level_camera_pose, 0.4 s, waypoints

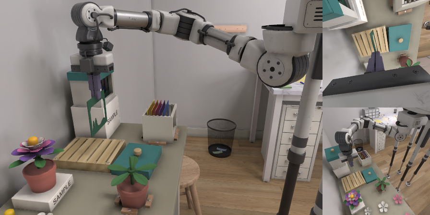R -201 222 698, -1 100 -1, 99 1 -17, 1. Base. Camera 433, -1 36 93, 100 3 0
R450556425499600499599501483001 B500500500

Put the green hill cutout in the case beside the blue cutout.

R472547438500600499599500483000
